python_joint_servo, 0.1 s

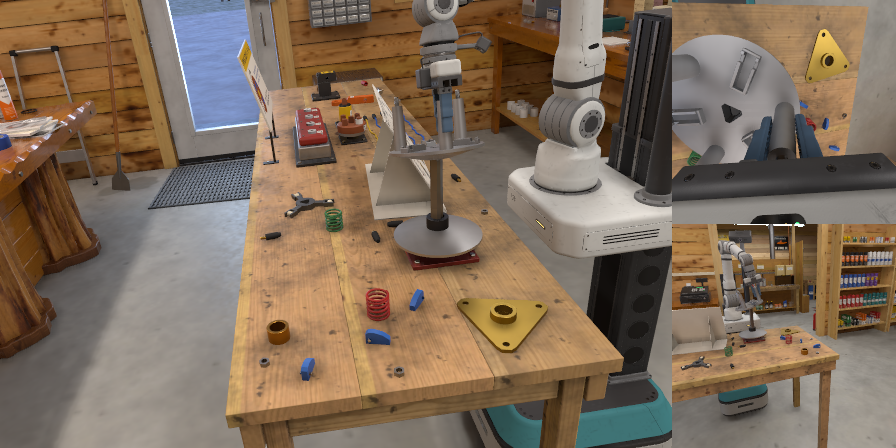R joints -17 -3 117 15 64 9, 413 162 316, -1 24 -97, -3 97 24, 26. Torso joints 473. Base. Camera 710 1168 638, -6 -89 -45, -99 11 -9
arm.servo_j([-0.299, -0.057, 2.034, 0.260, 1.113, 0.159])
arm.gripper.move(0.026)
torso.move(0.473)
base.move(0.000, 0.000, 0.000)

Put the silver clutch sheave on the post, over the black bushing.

arm.servo_j([-0.357, -0.042, 2.010, 0.165, 1.128, 0.259])
arm.gripper.move(0.001)
